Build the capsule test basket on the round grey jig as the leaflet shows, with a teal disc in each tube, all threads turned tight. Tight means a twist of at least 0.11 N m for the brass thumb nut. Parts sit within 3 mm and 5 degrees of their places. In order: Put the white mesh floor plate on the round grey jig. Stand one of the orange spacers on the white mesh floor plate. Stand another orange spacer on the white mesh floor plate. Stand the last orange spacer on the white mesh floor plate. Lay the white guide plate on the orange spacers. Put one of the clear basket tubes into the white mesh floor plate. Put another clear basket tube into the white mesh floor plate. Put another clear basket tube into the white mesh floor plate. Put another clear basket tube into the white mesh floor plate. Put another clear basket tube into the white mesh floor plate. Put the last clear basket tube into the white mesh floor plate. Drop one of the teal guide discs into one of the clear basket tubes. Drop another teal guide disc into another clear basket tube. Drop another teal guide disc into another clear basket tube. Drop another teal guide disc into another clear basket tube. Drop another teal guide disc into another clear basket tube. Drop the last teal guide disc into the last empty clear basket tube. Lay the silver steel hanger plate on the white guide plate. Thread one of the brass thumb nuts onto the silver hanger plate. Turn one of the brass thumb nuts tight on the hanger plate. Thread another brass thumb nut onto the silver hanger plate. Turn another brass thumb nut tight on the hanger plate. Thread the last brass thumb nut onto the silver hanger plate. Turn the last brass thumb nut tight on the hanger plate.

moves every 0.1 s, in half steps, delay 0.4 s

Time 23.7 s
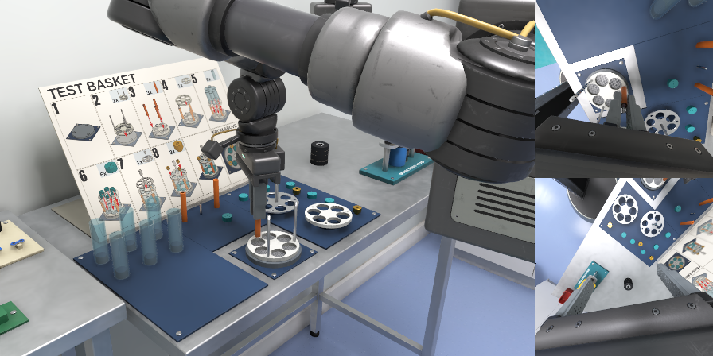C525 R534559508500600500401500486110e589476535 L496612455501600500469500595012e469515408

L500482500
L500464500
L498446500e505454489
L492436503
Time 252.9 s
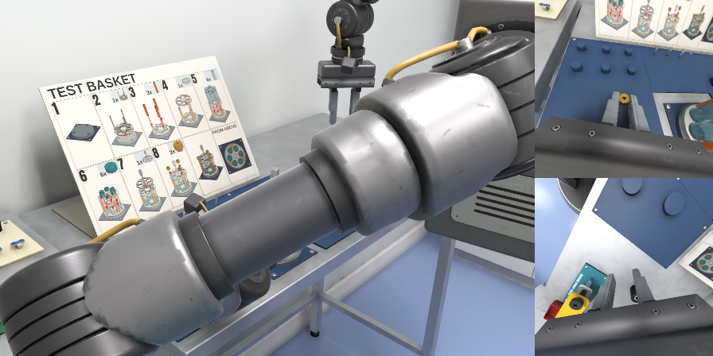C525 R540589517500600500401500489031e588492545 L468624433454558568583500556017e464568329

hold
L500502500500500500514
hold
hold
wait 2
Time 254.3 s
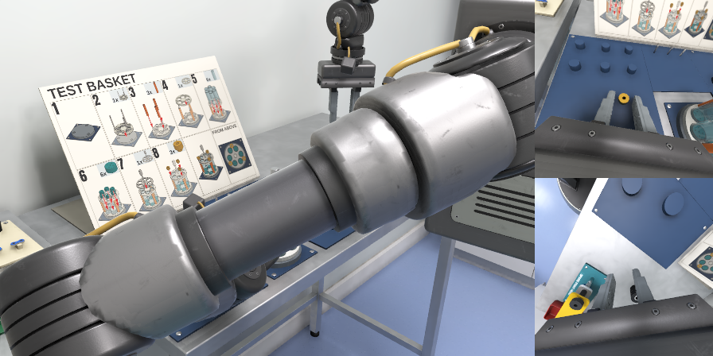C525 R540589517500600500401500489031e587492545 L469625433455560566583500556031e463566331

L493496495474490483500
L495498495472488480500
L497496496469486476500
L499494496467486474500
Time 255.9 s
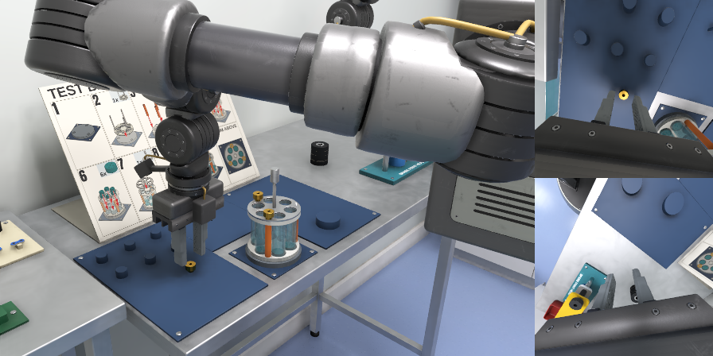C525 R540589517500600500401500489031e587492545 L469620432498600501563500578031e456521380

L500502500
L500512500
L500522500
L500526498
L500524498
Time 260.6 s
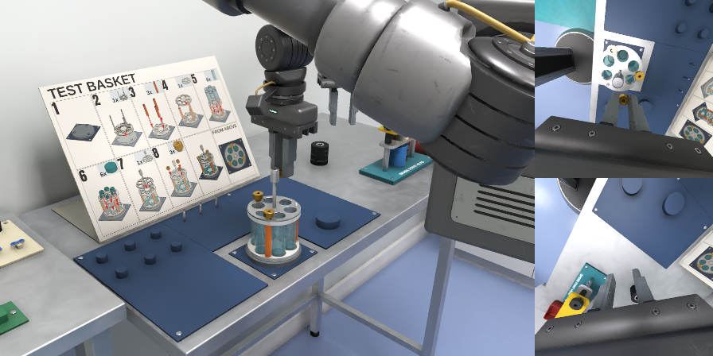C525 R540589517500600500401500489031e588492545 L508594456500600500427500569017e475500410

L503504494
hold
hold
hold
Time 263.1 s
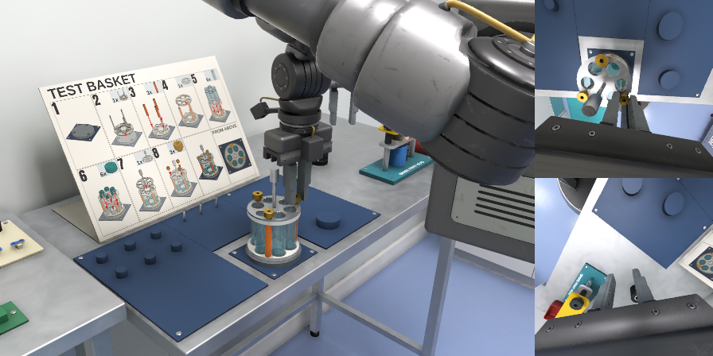C525 R541589517500600500401500489031e588492545 L513602451500600500586500551017e477501413

L500502500500620500500
L500504500500620500500
L500504500500622500500e510486503
L500502500500620500500
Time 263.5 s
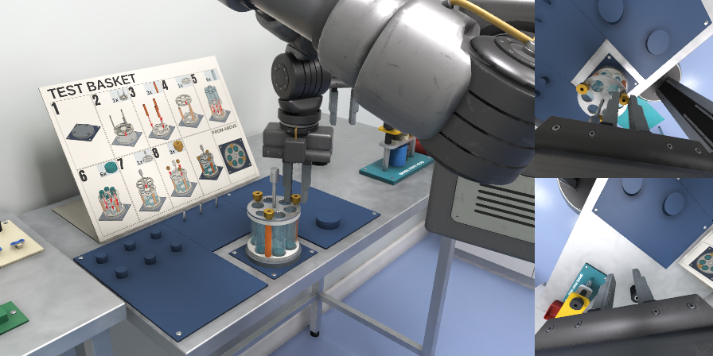C525 R540589517500600500401500489031e587492545 L513602451500600500592500461017e479498413

L500502500500620500500
L500504500500620500500
L500504500500620500500e513486506
L500502500500620500500
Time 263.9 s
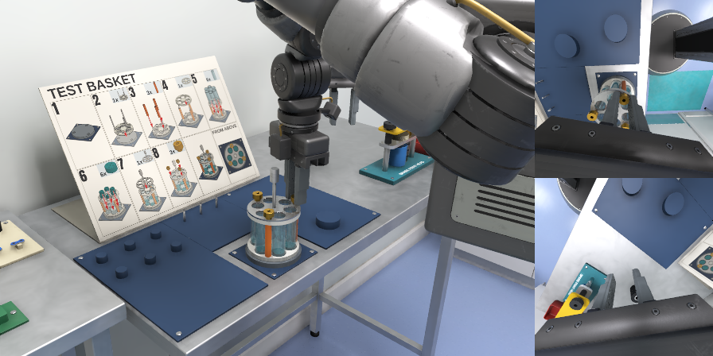C525 R540589517500600500401500489031e587492545 L513602451500600500543500410017e480495413

L500502500500612500500
L500502500500574500500
L500502500500532500500
hold
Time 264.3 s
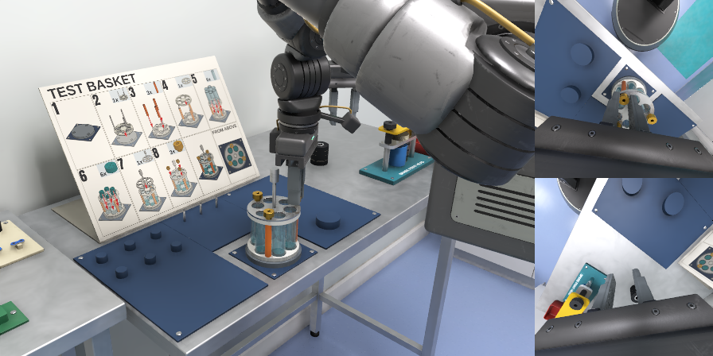C525 R540589517500600500401500489031e587492545 L513602451500600500463500407017e482493414

hold
L500502500500498500510
L500502500500498500507
hold
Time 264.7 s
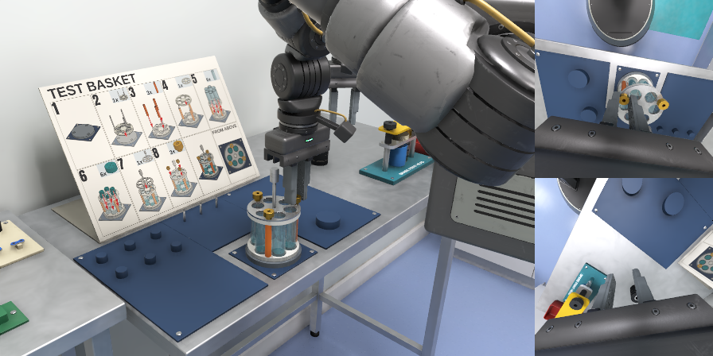C525 R540589517500600500401500489031e588492545 L513602451500600500427500432017e484491415

hold
L500500498500492500500
L500500498500454500500
L500500500500410500500
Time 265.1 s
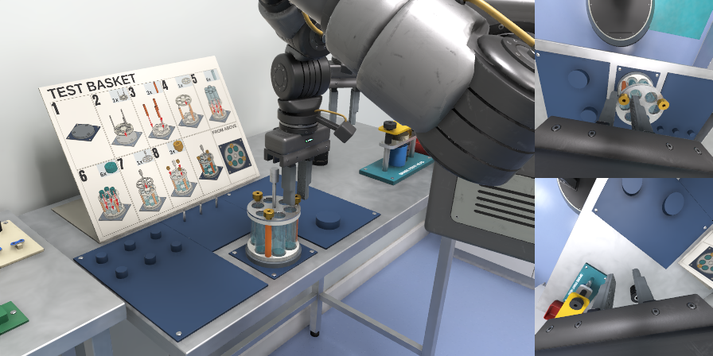C525 R540589517500600500401500489031e588492545 L513603451500600500427500432024e484491415

L500500500500386500500e492510499
L500500500500380500500
L500500500500380500500
L500500500500380500500
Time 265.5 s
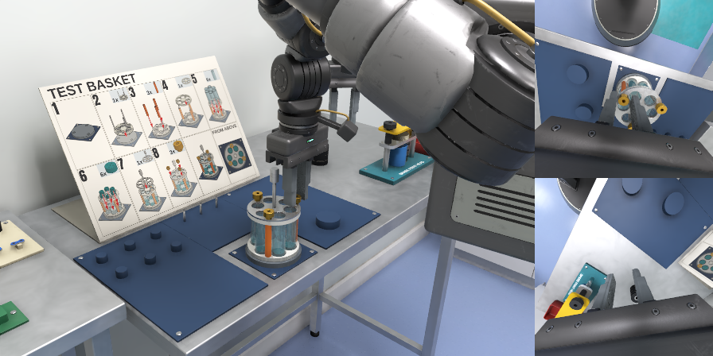C525 R541589517500600500401500489031e588492545 L513603451500600500442500418024e483492414

L500500500500380500500e492512497
L500500498500380500500
L500498500500380500500
L502498500500380500500
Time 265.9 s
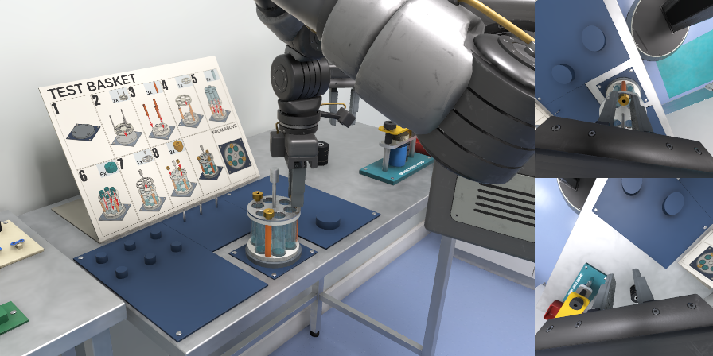C525 R540589517500600500401500489031e587491545 L513603451500600500531500405024e480495414

L500500500500378500500e494512499
L500502500500380500500
L500500500500380500500
L500500500500380500500
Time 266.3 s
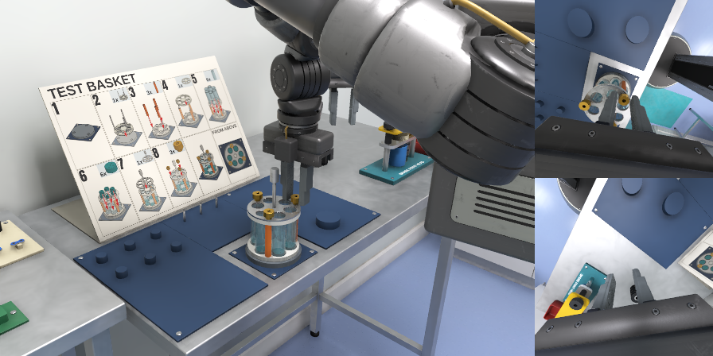C525 R540589517500600500401500489031e588492545 L513602451500600500591500459024e479498413

L500500498498380500500e494510499
L500500498498380500500
L500500500500378500500
L502500500500378500500
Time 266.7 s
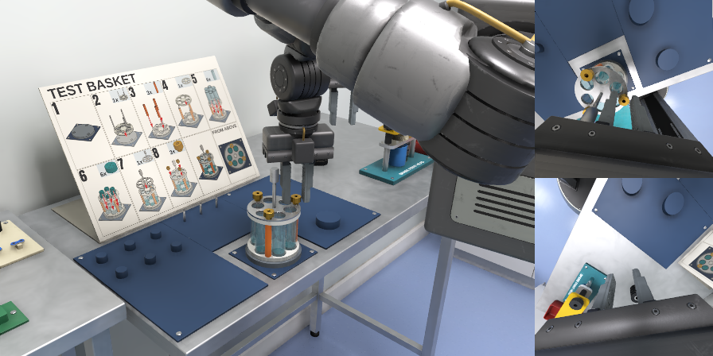C525 R540589517500600500401500489031e588492545 L513602451500600500592500539024e477501412

L500500500500380500500e496510500
L500498500500382502500
L500500500498380502500
L502500500498378500500
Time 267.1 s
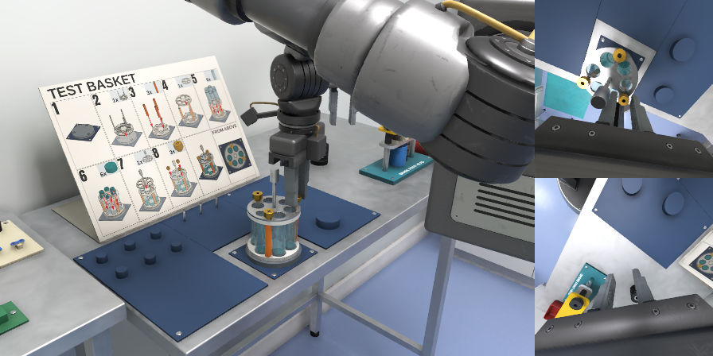C525 R540589517500600500401500489031e587491545 L513603451500600500542500591024e476503412

L500500500500378500500e494512497
L498500500500380500500
L500500498500380500500
L502500498500380500500e494512499
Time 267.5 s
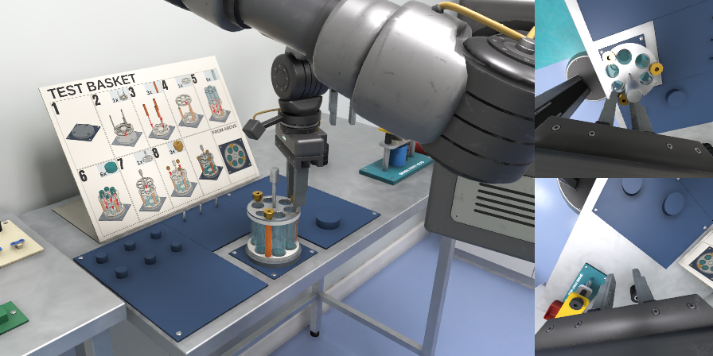C525 R540589517500600500401500489031e587491545 L513602451500600500462500592024e475505412

L502500498500380500500
L500500500500394500476
L500500500500470500500
L498500500500558500500e504490500
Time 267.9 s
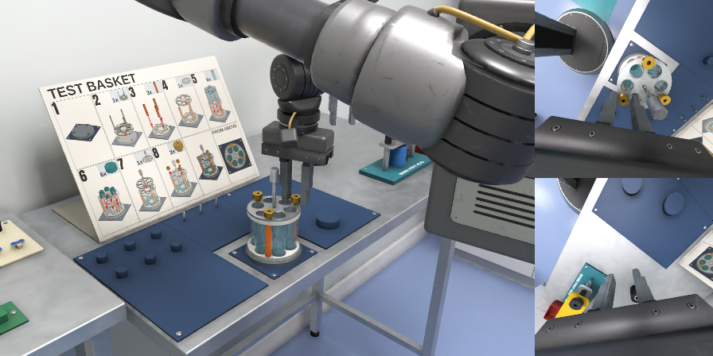C525 R540589517500600500401500489031e588492545 L513602451500600500406500533024e474508412

L500500500500610500500
L500500500500622500500
L500500500500620500500
L500500500500620500500e506482501
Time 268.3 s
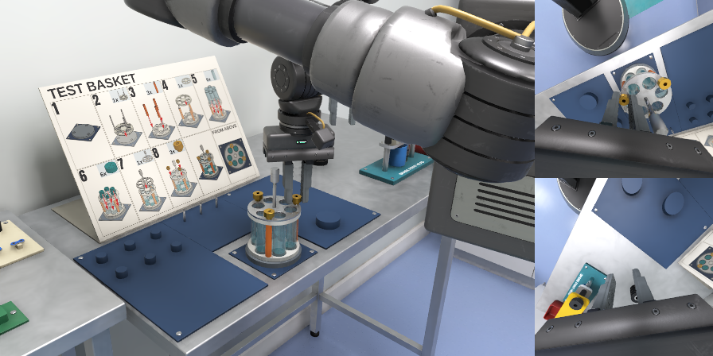C525 R540589517500600500401500489031e587491545 L513602451500600500400500499017e473509412

L500500500500620500500
L500500500500620500500
L500500500500622500500
L500500500500622500500e508486503
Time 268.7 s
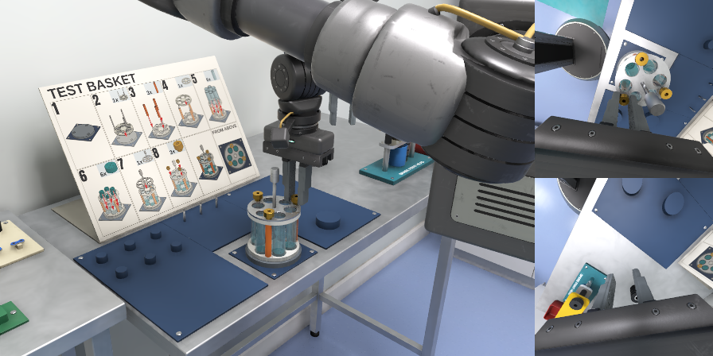C525 R540589517500600500401500489031e587492545 L513603451500600500425500566017e474508412

L500500500500620500500
L500500500500620500500e508482501
L500500500500620500500
L500500500500622500500
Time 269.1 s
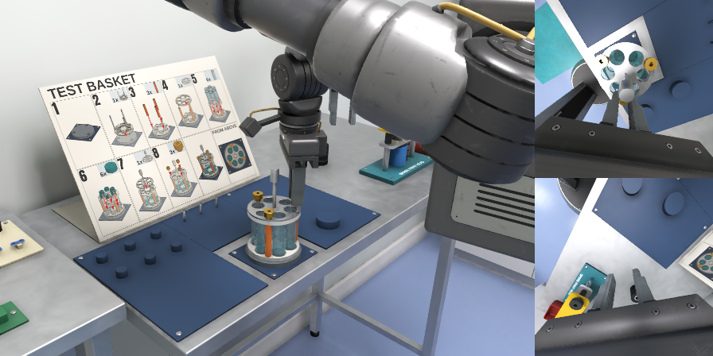C525 R540589517500600500401500489031e588492545 L513603451500600500499500600017e475505412

L500500500500622498500e504484499
L500500500500622498500
L500500500500620500500
L500500500500620500500
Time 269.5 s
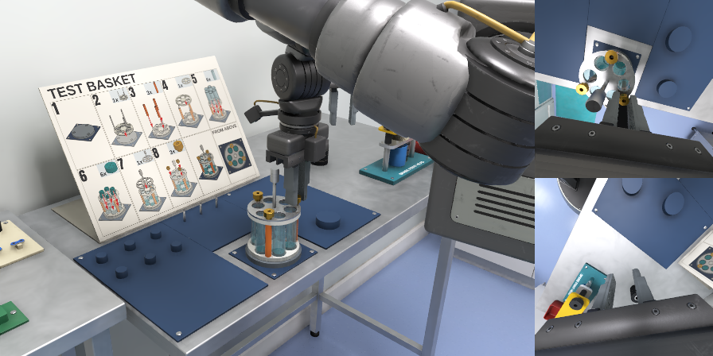C525 R540589517500600500401500489031e588492545 L513603451500600500573500569017e477502413

L500500500500620500500e508484501
L500500500500622500500
L500500500500620500500
L500500500500620500500e508484501
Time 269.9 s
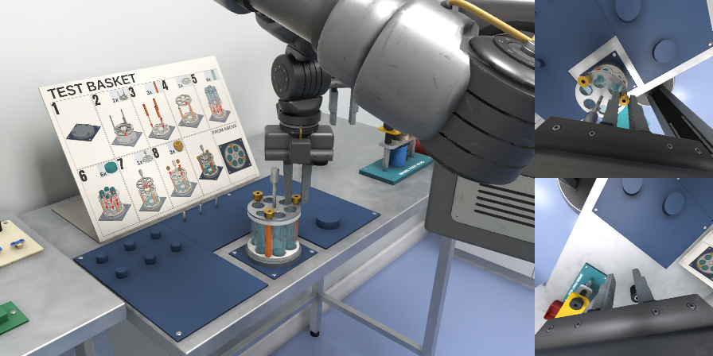C525 R540589517500600500401500489031e587492545 L513603451500600500600500492017e478499413

L500500500500620500500
L500500500500622500500
L500500500500620498500e510484501
L500500500500620498500
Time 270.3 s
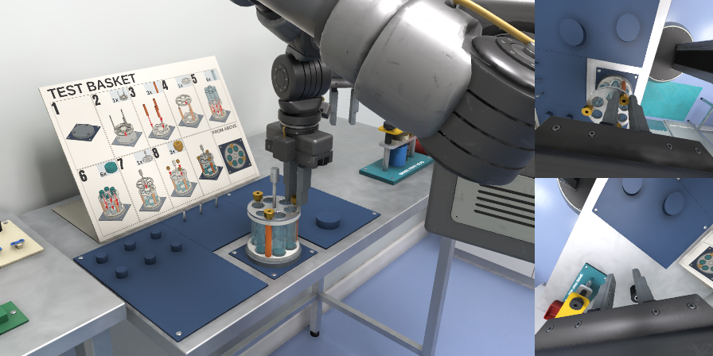C525 R540589517500600500401500489031e588492545 L513603451500600500553500415017e480496414

L500500500500620500500
L500500500500614500510
L500500500500574500507
L500500500500532500500
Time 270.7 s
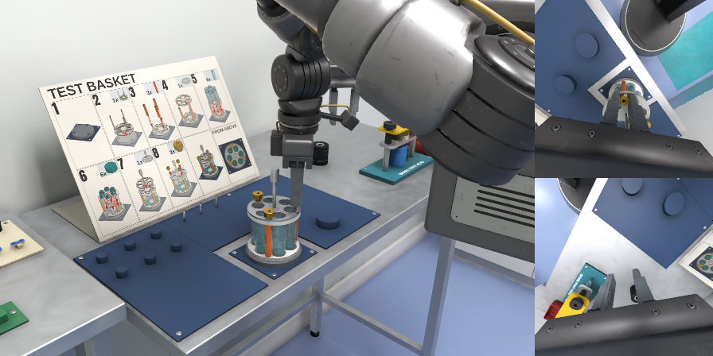C525 R540589517500600500401500489031e587492545 L513603451500600500473500404017e482493414

hold
hold
hold
L500500500500454500500
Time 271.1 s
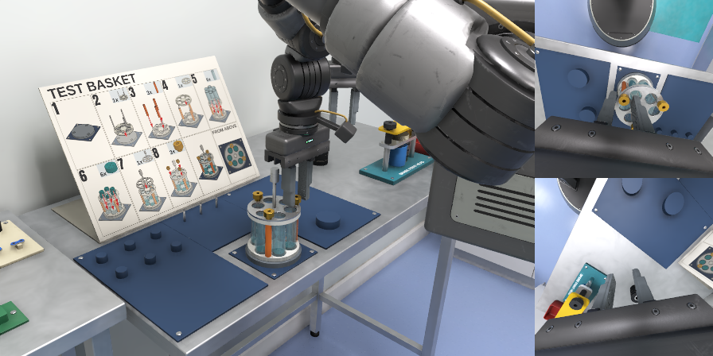C525 R540589517500600500401500489031e587492545 L513603451500600500428500431024e483492415

L500500500500408500500e494506497
L500500500500382500500
L500498498500380500500
L500500498500378500500
L500500500500378500500e492512499
